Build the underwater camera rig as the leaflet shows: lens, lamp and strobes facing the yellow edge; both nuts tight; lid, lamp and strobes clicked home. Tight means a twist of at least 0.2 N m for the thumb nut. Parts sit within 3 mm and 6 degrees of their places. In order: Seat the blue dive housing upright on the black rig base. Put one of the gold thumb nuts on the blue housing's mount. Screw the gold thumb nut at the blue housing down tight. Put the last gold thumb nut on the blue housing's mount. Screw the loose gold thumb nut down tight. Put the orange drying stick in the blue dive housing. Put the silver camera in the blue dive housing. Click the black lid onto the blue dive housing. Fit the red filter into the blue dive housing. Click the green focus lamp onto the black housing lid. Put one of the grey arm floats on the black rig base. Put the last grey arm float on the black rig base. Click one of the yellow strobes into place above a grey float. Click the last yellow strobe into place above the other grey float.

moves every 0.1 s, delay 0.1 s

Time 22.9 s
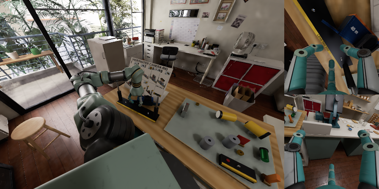C541 R618598137580529552546525415142t500418647i571541647m429541647e596521129 L491626372500600500550500587051t500534647i529483646m471483646e425569350 E563541

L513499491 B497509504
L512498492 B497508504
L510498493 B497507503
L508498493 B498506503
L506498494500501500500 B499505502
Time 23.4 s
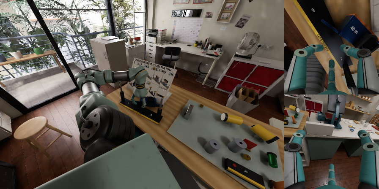C541 R618598137580529552546525415142t500418647i571541647m429541647e596520129 L497626369500600500551500586051t500534647i529483646m471483646e428568354 E563541

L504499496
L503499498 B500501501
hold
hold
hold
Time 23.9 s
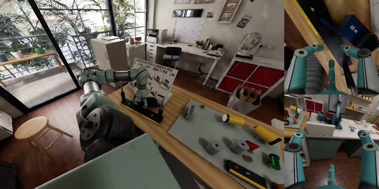C541 R618598137580529552546525415142t500418647i571541647m429541647e595521130 L498626368499600499552501586051t500534647i529483646m471483646e430567355 E563541

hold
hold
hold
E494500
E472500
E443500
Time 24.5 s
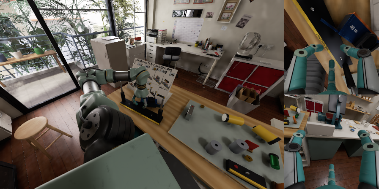C541 R619598138580529553547525415142t500418647i571541647m429541647e596521131 L497626368500600500551501586051t500534647i529483646m471483646e429567355 E562541

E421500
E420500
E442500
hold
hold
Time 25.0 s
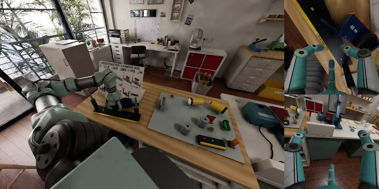C541 R642598182558529576572525436142t500418647i571541647m429541647e623521168 L452626359500600499520501598051t500534647i529483646m471483646e391567324 E543541

hold
hold
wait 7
L502489506496496500500t500502500i503499500m498499500
L504480514491492500500t500511500i510495500m491494500
L508474524487487500500t500517500i515492500m485491500
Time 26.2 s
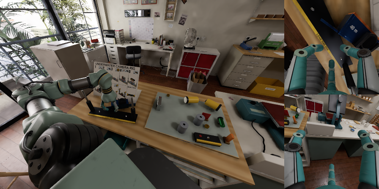C541 R643598186556529578574525438142t500418647i571541647m429541647e625521171 L448626358500600499517501599052t500534647i529483646m470483646e389566321 E542541

L510475529484485500500
L512480533483484500500i508495500
L513486535483484501500
L514496537483484502500e546473540
L514503538483485503500e553480541
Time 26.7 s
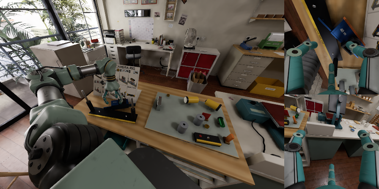C541 R643598186556529578574525438142t500418647i571541647m429541647e625520171 L452617369502597477497523597085t500551647i544475647m456474646e400555335 E542541

L514511538484486503500
L514515536485487504500
L512515531488489503500
L509512524491491503500
L505507514
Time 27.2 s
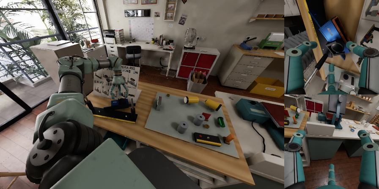C541 R643598185556529578574525438142t500418647i571541647m429541647e625520171 L458621384504590456477544587086t500551647i544475647m456474646e422550350 E542541

hold
hold
hold
hold
hold
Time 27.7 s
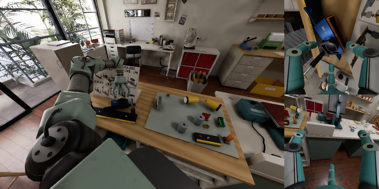C541 R643598185556529578574525438142t500418647i571541647m429541647e625520170 L459623387505588452472547584086t500551647i544475647m456474646e430551353 E542541

L499505496
L499512493
L498516490
L499517490
L499516489
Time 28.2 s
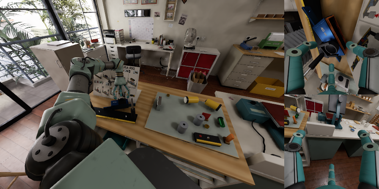C541 R643598185556529578574525438142t500418647i571541647m429541647e624520171 L459626386505588453472547584086t500551647i544475647m456474646e428552353 E542541

L500515490
L500510492
hold
hold
hold
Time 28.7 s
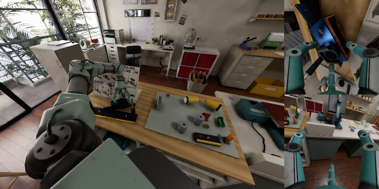C541 R643598185556529578574525438142t500418647i571541647m429541647e625520171 L459632383505588452472547584086t500551647i544475647m456474646e426555352 E542541

Lt500496500i496502500m504502500
Lt500488500i490506500m510506500
Li490506500m510506500
Lt500488500i490506500m510506500
Lt500498499i498501499m502502499
Lt500493498i491505498m510506498
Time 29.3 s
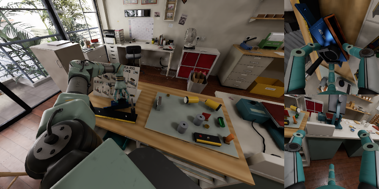C541 R643598185556529578574525438142t500418647i571541647m429541647e625520171 L459632383505588453472547584065t500540647i535480647m464479647e426555352 E542541

Lt500487496i483510494m519510494
Lt500483495i479512493m523512493
Lm522511493
Li480510493
hold
Lt500486496i479509493
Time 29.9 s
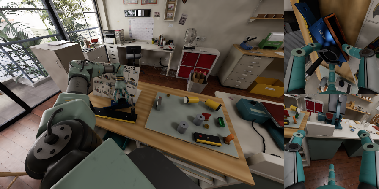C541 R643598185556529578574525438142t500418647i571541647m429541647e625520170 L459632382505588452472547584061t500538646i534482646m465481646e426555352 E542541

L500497499
L500491499
L500483499
L500477499
L500476499
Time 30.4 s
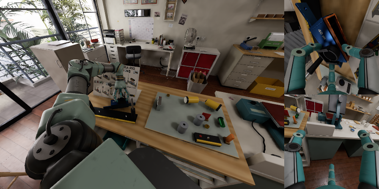C541 R643598185556529578574525438142t500418647i571541647m429541647e625520170 L459630383505588453472547584061t500537645i534482646m465481646e426554352 E542541

L499481499
L499488499i479508493m522510493
hold
hold
hold
hold
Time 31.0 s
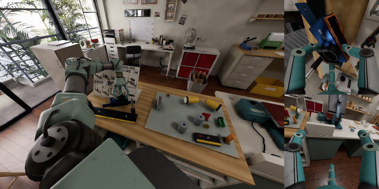C541 R643598185556529578574525438142t500418647i571541647m429541647e625520170 L459625383505588453472547584061t500537645i534482646m465481646e425552351 E542541

Lt500487497i478507493m522509493
L500497498
hold
L500497498
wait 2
L497494495503503499500
L495491491507506498500i478507493m523509493
L492486486512510497500
L491484483515512496500
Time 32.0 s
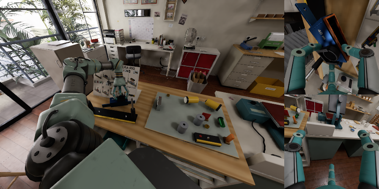C541 R643598185556529578574525438142t500418647i571541647m429541647e624520170 L458624381504589455475545586061t500537646i533481646m465481646e422551349 E542541

L490483482516513496500
L490484482517513497500
L490486482516513498500
L491488482517514498500i477507493m524508493
L491491481516514499500
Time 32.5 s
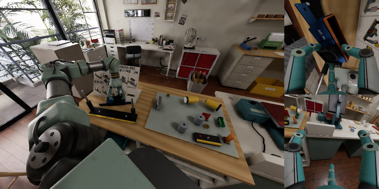C541 R643598185556529578574525438142t500418647i571541647m429541647e625520171 L455619376503597475493525597060t500537646i533481646m465480646e406552340 E542541

L491493481516514499500
L491494483515513500500
L492495485514512500500
L493496487511510501500
L495497490508508501500
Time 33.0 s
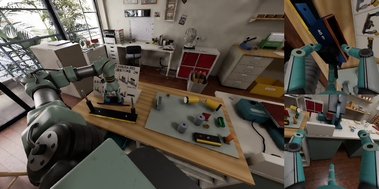C541 R643598185556529578574525438142t500418647i571541647m429541647e625520171 L451617370501600497512503599061t500536646i534480646m466479646e395558329 E542541

L497497493505505501500
hold
hold
L499498499
Lt500490497i476507492m524510492
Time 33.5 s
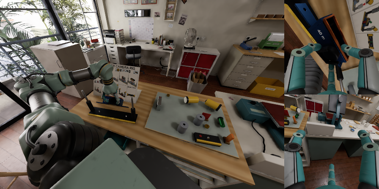C541 R643598186556529578574525438142t500418647i571541647m429541647e625520171 L450616367500600505519495598061t500536646i534480646m466479646e392560326 E542541

hold
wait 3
L499498500 B500499500
L498497501 B500497501
L497497502 B500496501
L498497503m525509492 B500495502
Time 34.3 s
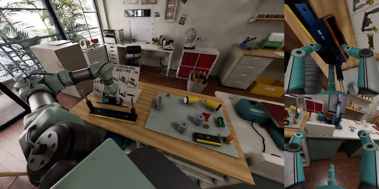C541 R643598185556529578574525437142t500418647i571541647m429541647e625520171 L450617368500600504519496598061t500536646i533480646m465479646e392560325 E542541

L497497503501501500500 B500494502
L496498505 B500493502
L495497506 B500492502
L494497507 B501491502
L494497508 B501490503
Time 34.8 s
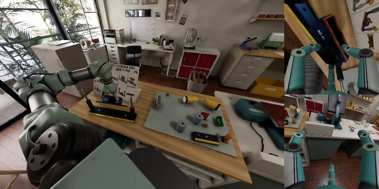C541 R643598185556529578574525438142t500418647i571541647m429541647e625520171 L448617370501600505520495598061t500536646i533480646m466479646e392560325 E542541

L494497508 B500489503
L494497510500501500500 B500488504
L492497510t500491498i475507492m525508492 B500487504
L492497511 B501486504
L492497512501501501500 B500486503
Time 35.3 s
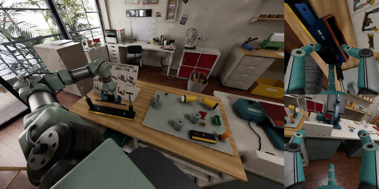C541 R643598185556529578574525438142t500418647i571541647m429541647e625520171 L446617374501600505520495598061t500536646i533480646m466479646e392560326 E542541

L492497512 B500485504
L491497513501501501500 B500485504
L490498513500501500500 B501484505
L490497514500502500500 B501483505
L490498515 B501482505
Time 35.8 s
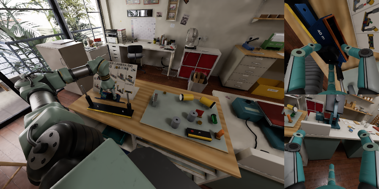C541 R643598185556529578574525438142t500418647i571541647m429541647e625520171 L442617380500600505522495597061t500536646i533480646m466479646e393559327 E542541

L490497515 B500482505
L490497515501501500500 B500482505
L489497516501501500500 B500482505
L489497516 B501482505
L490497517500501500500 B501482505
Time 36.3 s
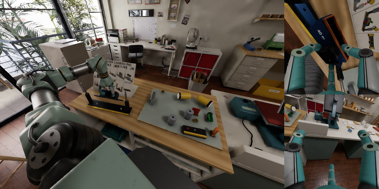C541 R643598185556529578574525438142t500418647i571541647m429541647e625520171 L438617386501600505524495597061t500536646i533480646m466479646e394558328 E542541

L490497517500502500500 B501482505
L490497517 B500481505
L490497516 B500481506
L490497515501501501500 B500481506
L490497515 B501482505
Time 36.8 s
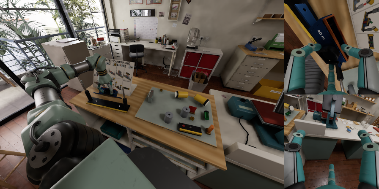C541 R643598185556529578574525438142t500418647i571541647m429541647e625520170 L434617393501600505526495597061t500536646i533480646m466479646e396556331 E542541

L490497516501501501500 B501482505
L491497517500501500500t500492498m525507492 B501483505
L491497516500502500500 B500483505
L491497515i475506492 B500484504
L490497514 B500484504
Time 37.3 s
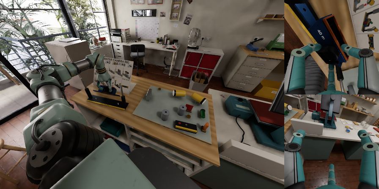C541 R643598185556529578574525438142t500418647i571541647m429541647e625520171 L430617401501600505527495596061t500536646i533480646m466479646e399555334 E542541

L491497513 B501485504
L492497513501501500500 B501485505
L493497513i476506492 B501486504
L493498512e511496508 B500486504
L494497511500501500500m526507491e513493509 B500487503
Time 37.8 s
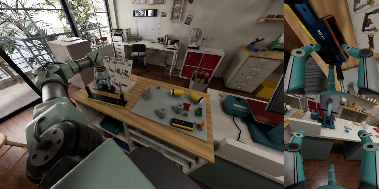C541 R643598185556529578574525438142t500418647i571541647m429541647e625520171 L426617407501600505528495596061t500536646i533480646m465479646e403554337 E542541

L494497510i475507491e513492509 B500488504
L494496509i475506492 B500490503
L494497509501501501500t500493498m525507492 B500491503
L495497508 B500491502
L496497507 B501492502
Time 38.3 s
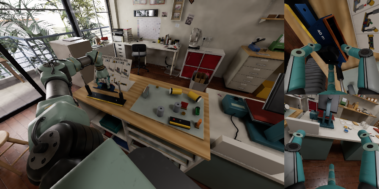C541 R643598185556529578574525438142t500418647i571541647m429541647e625521171 L424617412501600505529495595061t500536646i534480646m466479646e407552341 E542541

L497497505 B501493502
L497497504 B500494502
L497498503500501500500 B500495501
L498497502 B500497501
L498497501 B500498501
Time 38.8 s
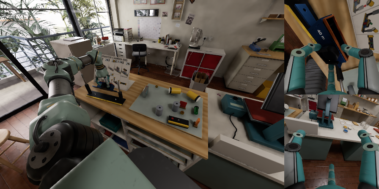C541 R643598185556529578574525438142t500418647i571541647m429541647e625520170 L422617414501600505530495595061t500536646i534480646m466479646e409551342 E542541

hold
hold
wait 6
Li475505492
L499498496503500499500
L498499492508500498500
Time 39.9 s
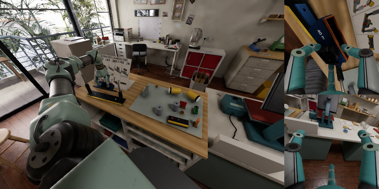C541 R643598185556529578574525438142t500418647i571541647m429541647e625520170 L422617415501600505531495595061t500536646i534480646m466479646e410551343 E542541

L496501487515500496500t500494499
L495502483520500494500
L495503481523500492500
L496503480524500491500
L496503480524500492500t500493498
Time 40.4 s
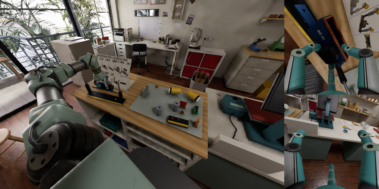C541 R643598185556529578574525438142t500418647i571541647m429541647e625520170 L421618411506597524530475592061t500536646i533479646m466479646e396557330 E542541

L496504480524500492500t500488496i480513493m520513493e467537445
L496505481524500492500
L496506481524500491500t500495498
L496508481524500491500
L495511481523500492500t500501500i481505494m519504495
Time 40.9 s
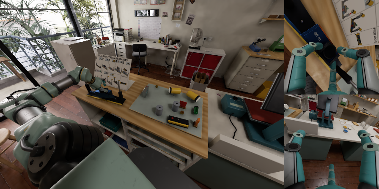C541 R643598186556529578574525438142t500418647i571541647m429541647e625520171 L419621405517582555525443578049t500524642i534486646m466487645e382572308 E542541

L497507486516501495500t500502501i482504495m518503496
Lt500503501i483504495m517502496
Lt500502501i482504495m518503496
Lt500501500i482505495
Lt500498500i480506494m520504495
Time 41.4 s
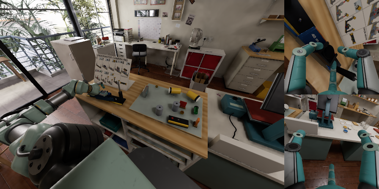C541 R644598186556529578574525438142t500418647i571541647m429541647e625520171 L419623401522568570521426565051t500527643i534486646m465487645e380583295 E542541

Lt500498499m520505494
Lt500498499
L500498498
hold
hold
